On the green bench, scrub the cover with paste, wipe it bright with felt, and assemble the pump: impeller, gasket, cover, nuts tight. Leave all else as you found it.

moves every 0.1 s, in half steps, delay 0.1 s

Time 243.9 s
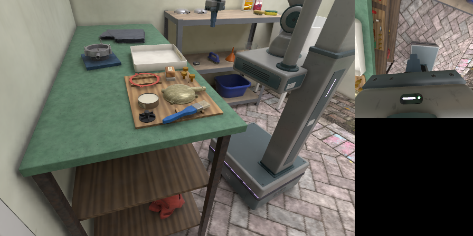C537 R554560548500600500578500562000e612447511

B514500540
R499500498 B517500550
B520500557
B522501565
B524501573
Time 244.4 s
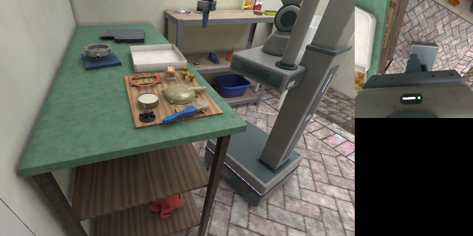C537 R539561540500600500568500574000e602447513

R499500498 B527502580
B529502585
B530503590
B531503593
B533503595
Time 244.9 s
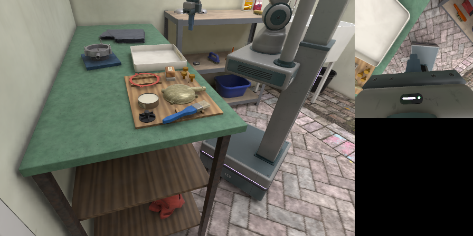C537 R521561524500600500548500588000e590447513

R500500500 B534504596
B534504597
B534504597
B534504593
B533504592
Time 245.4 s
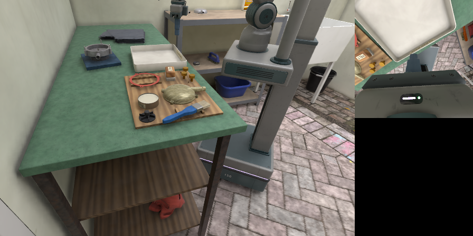C537 R503561496500600500518500598000e572447507

B532504589
B532504585
B531504580
B529504574
B526503568
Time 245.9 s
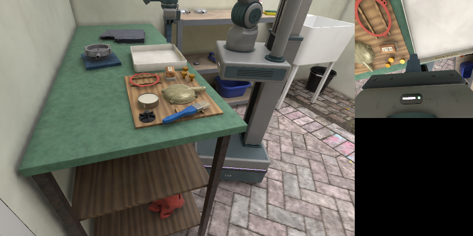C537 R495561465500600500487500599000e558447497

B524503561
B522503556
B520503551
B517502543
R500500503 B515502535
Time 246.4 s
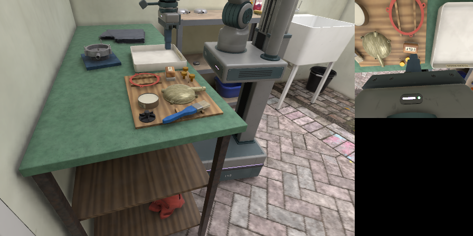C537 R495561443500600500466500594000e549447487

B512502529
B508502523
B505502514
R500498503 B502502507
hold
